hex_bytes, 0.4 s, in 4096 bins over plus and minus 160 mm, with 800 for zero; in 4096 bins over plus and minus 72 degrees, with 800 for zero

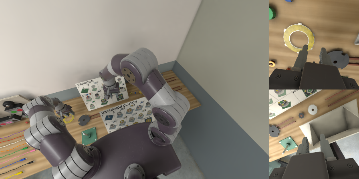R -145 590 355, 0 100 0, 100 0 9, 31. L -578 840 310, 0 100 0, 97 0 26, 33. Base. Camera 1755, 0 82 57, 100 0 0

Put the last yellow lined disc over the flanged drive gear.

800800800800800800AA781377BA008098107EBA50800800800
